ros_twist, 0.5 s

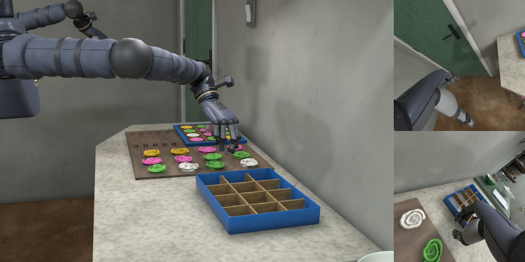R 609 -316 84, 0 -3 -100, 31 -95 3, 18, tips 15 30 124, 24 64 125, 7 63 125, -10 40 66, -22 39 60. L 380 479 265, 0 0 -100, -88 -48 0, 96, tips 15 12 123, 21 -106 124, 4 -106 125, -13 -107 122, -28 -104 102. Base. Camera 148 -1454 436, 31 92 -24, 95 -32 0

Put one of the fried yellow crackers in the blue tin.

right_twist: {linear: {x: -0.067, y: 0.220, z: -0.001}, angular: {x: 0.03, y: 0.01, z: 0.65}}
right_gripper: {position: 0.019}
right_thumb: {thumb_x: 0.000, thumb_y: 0.000, thumb_z: 0.000}
right_index: {index_x: 0.000, index_y: 0.000, index_z: 0.000}
right_middle: {middle_x: 0.000, middle_y: 0.000, middle_z: 0.000}
right_ring: {ring_x: 0.000, ring_y: 0.000, ring_z: 0.000}
right_little: {little_x: 0.000, little_y: 0.000, little_z: 0.000}
left_twist: {linear: {x: 0.000, y: 0.000, z: 0.000}, angular: {x: 0.00, y: 0.00, z: 0.00}}
left_gripper: {position: 0.096}
left_thumb: {thumb_x: 0.000, thumb_y: 0.000, thumb_z: 0.000}
left_index: {index_x: 0.000, index_y: 0.000, index_z: 0.000}
left_middle: {middle_x: 0.000, middle_y: 0.000, middle_z: 0.000}
left_ring: {ring_x: 0.000, ring_y: 0.000, ring_z: 0.000}
left_little: {little_x: 0.000, little_y: 0.000, little_z: 0.000}
cmd_vel: {linear: {x: 0.000, y: 0.000}, angular: {z: 0.000}}
